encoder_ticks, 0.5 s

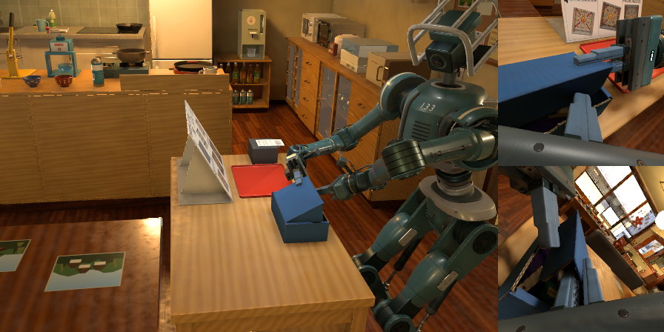R joints 26 36 -39 95 -58 47 -142, 466 -42 188, 16 98 -11, 47 2 88, 7. L joints 94 26 -130 128 -8 -59 -68, 419 -10 175, 69 -55 -47, -63 -78 -1, 0. Torso joints 356. Base. Camera 864 1282 847, -15 -90 -40, -99 16 3
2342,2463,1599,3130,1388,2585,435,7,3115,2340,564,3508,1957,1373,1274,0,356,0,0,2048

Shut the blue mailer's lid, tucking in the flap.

2304,2449,1622,3125,1386,2592,323,5,3132,2440,581,3559,1970,1486,1179,0,357,0,0,2048
